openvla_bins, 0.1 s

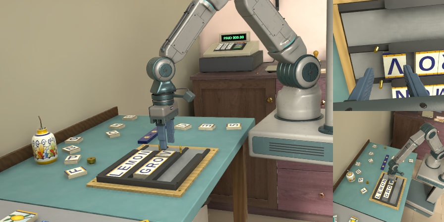R 2 94 1130, 9 97 23, -39 24 -89, 49. Base. Camera 398, -8 -97 -22

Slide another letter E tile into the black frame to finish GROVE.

136 122 142 128 128 128 126 128 128 128
